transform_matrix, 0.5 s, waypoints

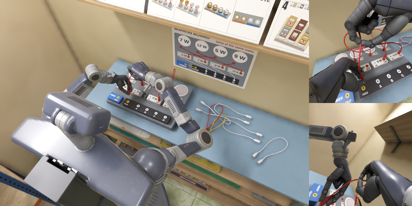R 509 154 241, 17 65 -74, 19 72 67, 0, tips 18 39 107, 19 51 108, 7 45 63, -10 43 56, -22 42 51. L 461 172 137, -16 -44 -88, -99 3 16, 5, tips 15 -36 124, 24 -58 125, 6 -56 126, -9 -41 57, -21 -40 52. Base. Camera -112 -419 1202, 44 33 -83, 47 -88 -9
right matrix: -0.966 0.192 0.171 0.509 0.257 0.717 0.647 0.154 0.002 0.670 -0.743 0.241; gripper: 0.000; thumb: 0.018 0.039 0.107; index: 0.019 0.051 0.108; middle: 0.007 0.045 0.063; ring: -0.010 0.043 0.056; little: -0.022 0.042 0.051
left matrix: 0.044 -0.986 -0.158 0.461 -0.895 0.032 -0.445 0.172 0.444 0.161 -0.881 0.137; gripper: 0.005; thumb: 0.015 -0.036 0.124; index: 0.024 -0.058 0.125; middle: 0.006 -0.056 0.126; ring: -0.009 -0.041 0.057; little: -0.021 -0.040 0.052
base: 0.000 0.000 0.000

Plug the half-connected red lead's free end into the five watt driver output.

right matrix: -0.966 0.238 0.097 0.507 0.257 0.887 0.383 0.146 0.005 0.395 -0.919 0.250; gripper: 0.040; thumb: 0.013 0.009 0.117; index: 0.015 0.086 0.117; middle: 0.007 0.044 0.074; ring: -0.010 0.041 0.064; little: -0.021 0.040 0.058
left gripper: 0.000; thumb: 0.015 -0.045 0.121; index: 0.023 -0.053 0.123; middle: 0.006 -0.052 0.124; ring: -0.010 -0.043 0.056; little: -0.021 -0.041 0.051
